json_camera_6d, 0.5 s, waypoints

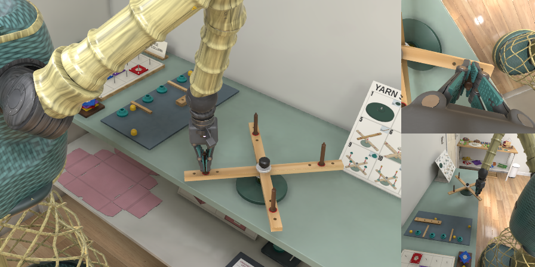R 13 85 1555, 4 80 60, -100 3 4, 4. Base. Camera 1109, 2 -80 -60
{"arm": {"position": [0.013, 0.085, 1.555], "rotation": [-0.010, 0.602, -0.798, -0.999, 0.029, 0.035], "gripper": 0.004}, "base": [0.000, 0.000, 0.000]}

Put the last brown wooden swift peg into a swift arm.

{"arm": {"position": [0.014, 0.083, 1.553], "rotation": [-0.010, 0.599, -0.801, -1.000, 0.008, 0.019], "gripper": 0.000}, "base": [0.000, 0.000, 0.000]}
